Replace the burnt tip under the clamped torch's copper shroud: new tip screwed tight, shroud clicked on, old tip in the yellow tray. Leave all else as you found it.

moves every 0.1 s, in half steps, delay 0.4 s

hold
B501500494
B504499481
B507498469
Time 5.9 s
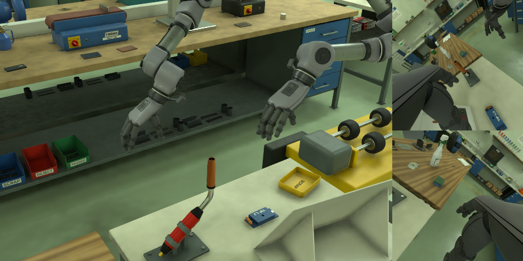C529 R461673547500600500416500445096t515488623i526605624m505606625r484606622l460602603e500577626 L558646524500600500584500555096t515512623i526395624m505394625r484394622l460398603e655594566

B507497467
B504498479
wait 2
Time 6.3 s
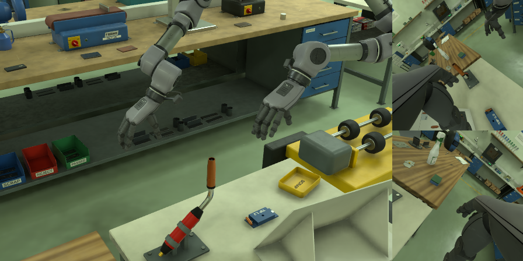C529 R454673552500600500414500450096t515488623i526605624m505606625r484606622l460602603e498577629 L550646524500600500586500550096t515512623i526395624m505394625r484394622l460398603e649594562

hold
hold
hold
hold
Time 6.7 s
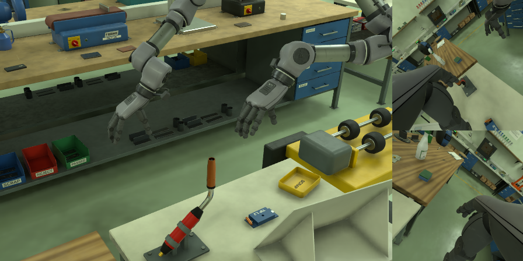C529 R450673557500600500412500453096t515488623i526605624m505606625r484606622l460602603e496577632 L544646525500600500588500547096t515512623i526395624m505394625r484394622l460398603e644595559

Lr501511501l500502501
Lr504542494l505524507
Lr505563467l511553495
Lr504551447l512561467
Lr501523457l507539453
Lr500504478l502511465
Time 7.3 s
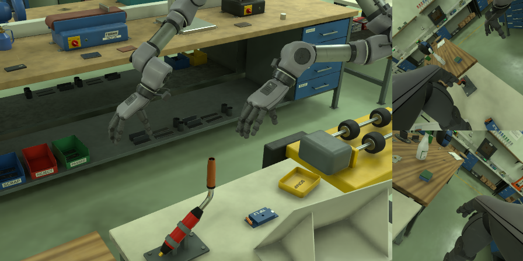C529 R450673557500600500412500453096t515488623i526605624m505606625r484606622l460602603e496577632 L544646525500600500588500547096t515512623i526395624m505394625r485401622l461400604e644594559

Lr500501493l499498485
Lr500500495l500499494
L493500495500494500500t500497501i500503501m500504500
L481498486500482500500t500493501i499507501m500507500
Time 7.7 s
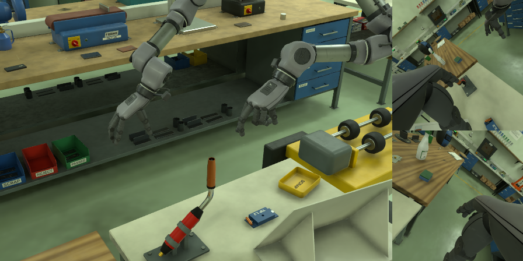C529 R450673557500600500412500453096t515488623i526605624m505606625r484606622l460602603e496577632 L544646525500600500588500547096t515512623i526395624m505394625r489460573l473464570e644594559

L462498473500474500500t500490501i499510501m500510500
L442496457500472500500t500489501i499510500m500511500
L422498442500470500500t500490500i499510500m500511500
L409500434499468498500t500498500i500499500m500501500
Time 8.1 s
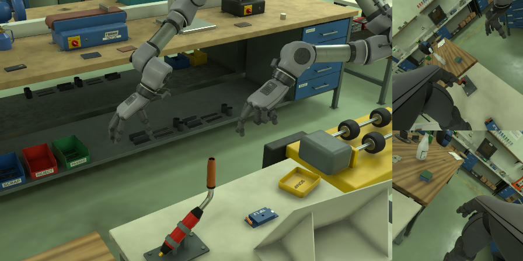C529 R450673557500600500412500453096t515488623i526605624m505606625r484606622l460602603e496577632 L544646525500600500587500549096t515512623i526395625m505395625r489460567l473462560e643596560

L409508434499466498500t500485500i500506500m500507499r500500498l500500498
L412516436497464499500t500498500i500501500m500502500r500500499l500500499
L439534456497470499500t500497500m500505500
L471556480498480501500t500501500m500501501r500500501l500500501
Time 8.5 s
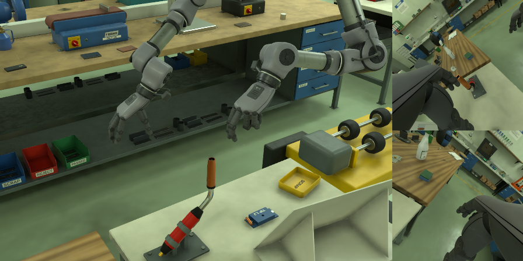C529 R450673557500600500412500453096t515488623i526605624m505606625r484606622l460602603e496577632 L529646514500600501573500568074t515498625i524410626m505409625r489460567l473463560e614614567

L494564494498490501500t501482498i499508500m500509499r500500499l500500499
L502556499497496499500t500500499i500500499m500501500r500500501l500500501
L502544499t500504500i500501500m500499500
L500534500i500498500r500500501l500500501
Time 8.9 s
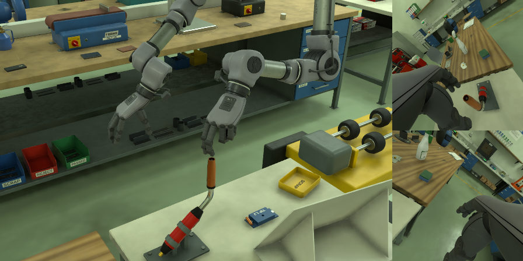C529 R449673557500600500412500453096t515488623i526605624m505606625r484606622l460602603e496577632 L513651503500600501555499583067t515493625i524411626m505412625r489460565l473463559e591618570

L500518500
L502508499
hold
hold
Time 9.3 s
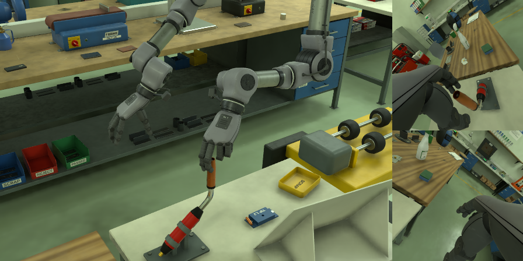C529 R450673557500600500412500453096t515488623i526605624m505606625r484606622l460602603e496577632 L513662502500600500553500585062t515491624i524412626m505414625r489460566l473463560e590619573

hold
L495502496
L489506492
L489508492
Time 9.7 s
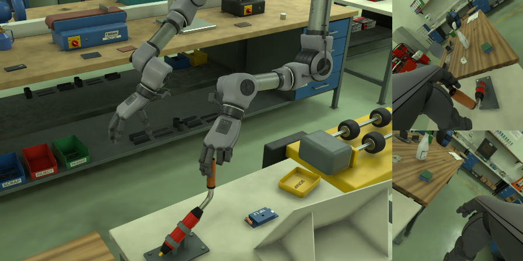C529 R450673557500600500412500453096t515488623i526605624m505606625r484606622l460602603e496577632 L513664502500600500553500585065t515493625i524413626m505414625r489460566l473463560e590619573

L493508495
hold
hold
hold
L500500500t500499500m500502500
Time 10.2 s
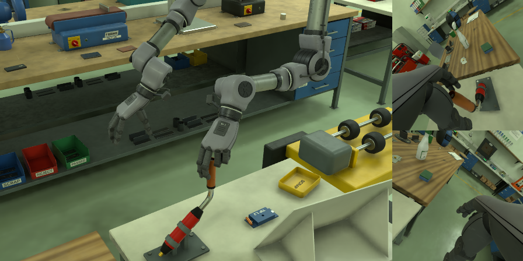C529 R449673557500600500412500453096t515488623i526605624m505606625r484606622l460602603e496577632 L511665501500600500553500585065t515493625i524413626m505414625r489460566l473463560e588618572

L500500500500498500500t500496500i500504500m500505500
hold
Lt500496500i500504500m500505500
L500500500500502500500t500496500i500504500m500505500
Li500504500m500505500
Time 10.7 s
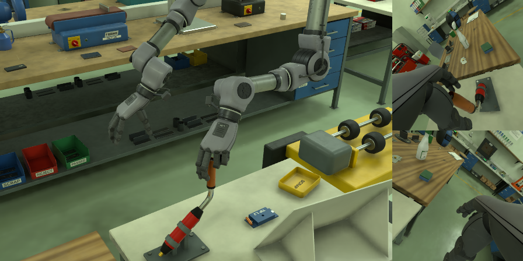C529 R450673557500600500412500453096t515488623i526605624m505606625r484606622l460602603e496577632 L511666500500600500552500585063t515492625i524414626m505416625r489460566l473463560e588618572

Lt500496500i500504500m500505500
Lt500496500i500505500m500505500
Lt500496500i500505500m500505500
Lt500496500i499506500m500505500
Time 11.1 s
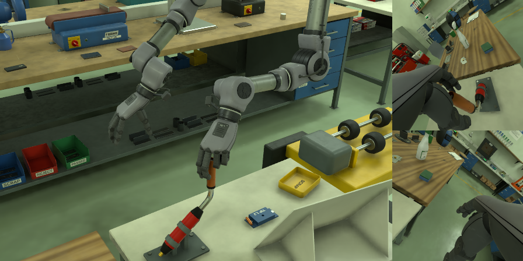C529 R450673557500600500412500453096t515488623i526605624m505606625r484606622l460602603e496577632 L511666501500600500553500585052t515487625i524419626m505422625r489460566l473463560e588618572

Lt500496500i499506500m500505500
Lt500495500i499506500m500505500
Lt500495500i499506500m500505500
Lt500495500i499506500m500505500
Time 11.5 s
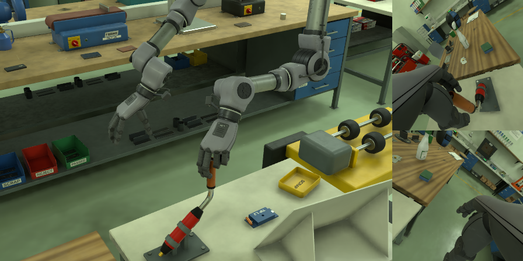C529 R450673557500600500412500453096t515488623i526605624m505606625r484606622l460602603e496577632 L511666501500600500553500585042t515483625i523425626m505428625r489460566l473463560e588618572

Lt500495500i499507500m500505500
Lt500495500i499507500m500505500
Lt500494500i499507500m500505500
Lt500494500i500501499m500503500
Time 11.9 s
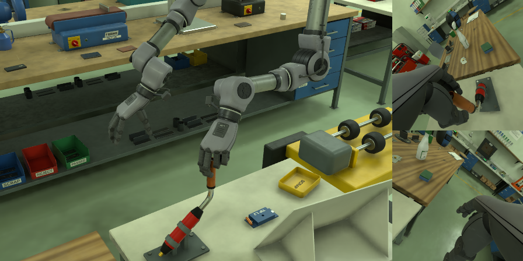C529 R450673557500600500412500453096t515488623i526605624m505606625r484606622l460602603e496577632 L511666500500600500553500585029t515477625i522433626m505434625r489460566l473463560e588618572

Lt500494500m500500499
Lt500490497i499509497m500505497r500500499
Lt502474490i498520494m500514493r500500497l500500498
Lt504467485i498524492m500519491
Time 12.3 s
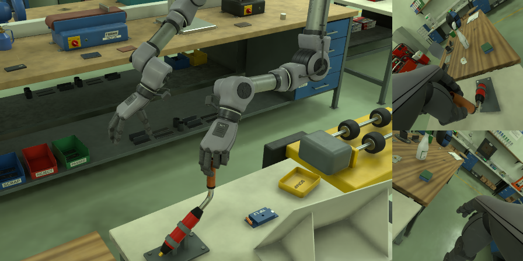C529 R449673557500600500412500453096t515488623i526605624m505606625r484606622l460602603e496577632 L511665500500600500553500585020t515472625i522437627m505438626r489460566l473463560e588618572

L500500500t505466484i498524491r500500497l500500497
Lt506462481i498525489m500519490r500500497
Lm500518491l500500498
Lt505468486i498522492m500515493r500500497l500500498
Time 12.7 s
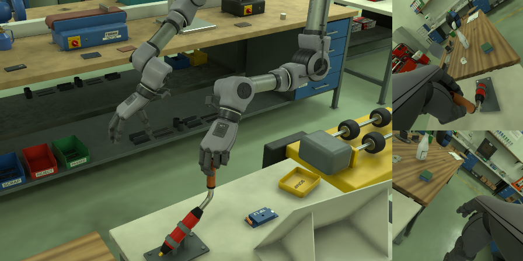C529 R450673557500600500412500453096t515488623i526605624m505606625r484606622l460602603e496577632 L511666500500600500553500585015t514469624i522438626m505440625r489460564l473463558e588618572

L500496500r500500497l500500498
L500492500i498522491l500500498
L500488500t505466484i498524490m500517491r500499497l500499498
L500486500t506462481i498526488m500519490l500499498
L498484501t507459478i498529487m500521488l500499498
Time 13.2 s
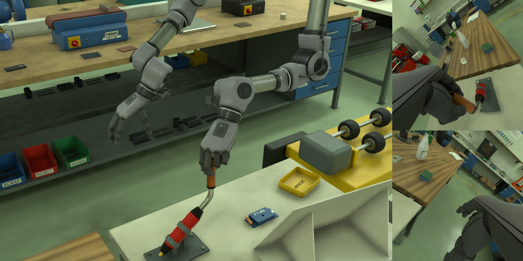C529 R450673557500600500412500453096t515488623i526605624m505606625r484606622l460602603e496577632 L511666500500600500553500585015t514469624i522438626m505440625r489460561l473463556e588618572

L500490500t507459478i498527487m500520489r500499499
L500494500t507466484i498524490m500514493l500499498
L500494500t507465483i498525489m500515492r500499499
L501494502t508461479i498528487m500517490r500499499l500499499
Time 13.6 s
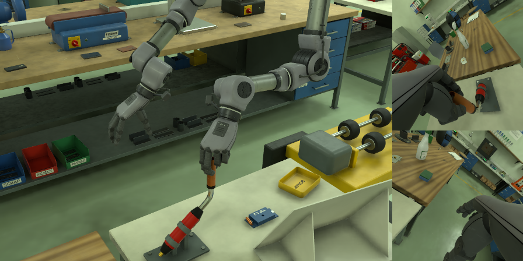C529 R449673557500600500412500453096t515488623i526605624m505606625r484606622l460602603e496577632 L511664500500600500553500585014t514469624i522438626m505442625r488459557l473462553e588618572

L500494500t507467485i498524490m500514493r500499499l500499500
Lt507469486m500513493
Lt507465483i498526489m500515492
Lt506469486i498524490m500512494
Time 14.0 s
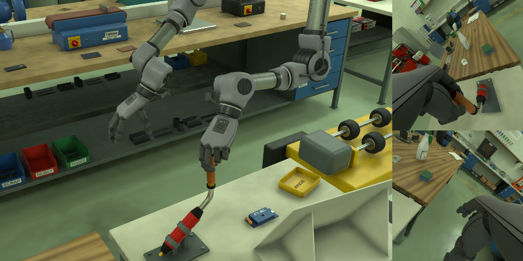C529 R450673557500600500412500453096t515488623i526605624m505606625r484606622l460602603e496577632 L511662500500600500553500585014t514468624i522438627m505442625r488458556l472461551e588618572

hold
L501498502t505471488i498521492m500510495
L501484502t504475490i498519493m500508496
L500468500t504478492i499517494m500506497
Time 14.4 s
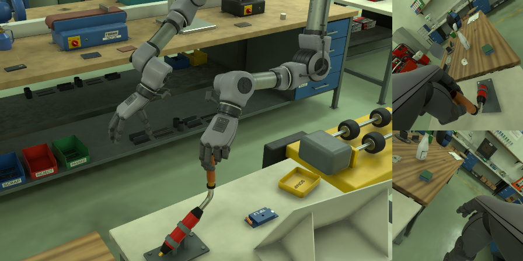C529 R450673557500600500412500453096t515488623i526605624m505606625r484606622l460602603e496577632 L511662500500600500553500585014t515469624i522438627m505443624r488457555l472460551e588618571

L500450500t503480493i498518493m500505498
L498436501t503482494i499517494
L499424503502494499500t503480493i498518493
L499414510500488500500t503478492m500506497
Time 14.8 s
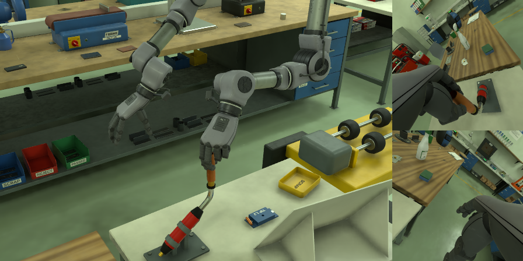C529 R450673557500600500412500453096t515488623i526605624m505606625r484606622l460602603e496577632 L511659500500600500553500585014t516469624i522438627m505443624r488457555l472460551e588618571

L494440540500480500500t504476491i498519493
L491480571502474499500t504477491
L492536580502476499500t504477492
L491582571500482500500
